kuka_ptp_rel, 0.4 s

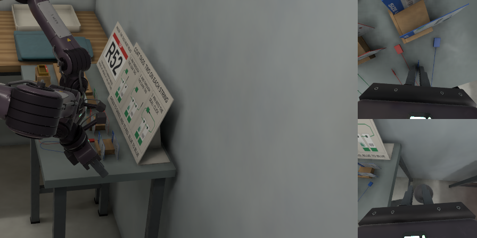R joints 98 47 -121 122 -45 -38 143, 493 -139 116, 57 10 -82, 17 -98 0, 22. L joints 92 30 -125 95 -56 -1 126, 462 158 12, 0 0 -100, -47 -88 0, 10. Torso joints 717. Base. Camera 195 -1424 1050, 31 81 -50, 95 -29 12

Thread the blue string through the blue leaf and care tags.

L: PTP_REL {A1 0.05, A2 -0.06, A3 0.04, A4 0.05, A5 -0.15, A6 -0.06, A7 0.12}
L: GRIP(7.4)
